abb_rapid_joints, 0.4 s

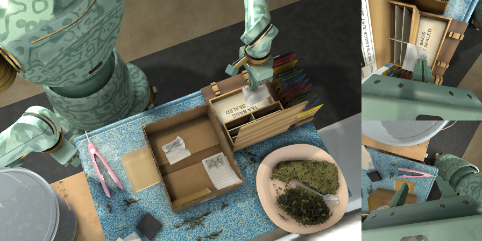R joints 120 64 -78 135 -114 129 -67, 393 -252 214, -6 0 -100, -100 -8 5, 72. L joints 98 51 -71 101 115 -109 -32, 604 259 130, 19 -9 -98, -89 40 -21, 2. Torso joints 140. Base. Camera 795 -219 1147, -25 23 -94, 72 69 -2
T_ROB_R: MoveAbsJ [120.1,64.5,-77.8,134.6,-114.3,129.0,-67.4], vmax, fine, tool0;
T_ROB_R: g_MoveTo 72.4;
T_ROB_L: MoveAbsJ [97.7,51.5,-71.1,101.1,114.9,-108.6,-31.9], vmax, fine, tool0;
T_ROB_L: g_MoveTo 1.7;
Set_torso [139.7];
Set_base [0.0,0.0,0.0];

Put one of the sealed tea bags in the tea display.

T_ROB_R: MoveAbsJ [120.1,64.4,-77.8,134.6,-114.3,129.1,-67.4], vmax, fine, tool0;
T_ROB_L: MoveAbsJ [91.9,53.9,-69.4,100.9,108.5,-102.6,-37.9], vmax, fine, tool0;
T_ROB_L: g_MoveTo 0.3;
Set_base [0.0,-0.1,0.0];
